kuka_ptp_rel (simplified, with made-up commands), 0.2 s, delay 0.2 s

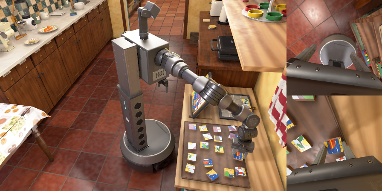R joints 72 99 -115 65 -50 19 -151, 147 -815 766, 0 -1 -100, 55 -84 0, 49. L joints -9 5 -31 116 -1 -105 33, 294 116 643, 0 0 -100, 0 -100 0, 110. Torso joints 695. Base. Camera -652 -1136 1826, 39 68 -63, 83 -55 -7

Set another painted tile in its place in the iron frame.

R: PTP_REL {A1 2.43, A2 -0.34, A3 1.84, A4 7.69, A5 -3.02, A6 -5.06, A7 21.42}
R: GRIP(45.0)
